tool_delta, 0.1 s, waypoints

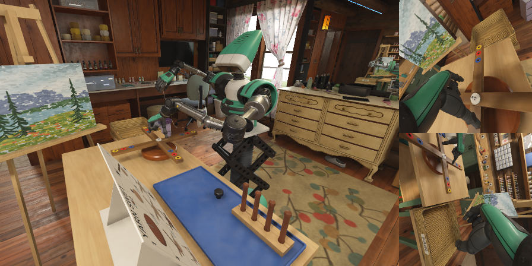R -266 257 1406, -47 87 18, -38 -1 -93, 53, tips 15 13 124, 21 80 126, 4 81 125, -12 81 122, -27 83 109. L -227 416 973, -7 100 -1, 90 5 -44, 71, tips 15 12 123, 15 -105 124, 6 -44 74, -10 -40 66, -21 -39 59. Base. Camera 536, 0 39 92, 100 -1 0

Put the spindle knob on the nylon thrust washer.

R500501500500500499501t500500499i500499499m500500500r500500500l500499500 L474541479512485496475t499483501i500519501m500500500r500500500l500500501 B500500500
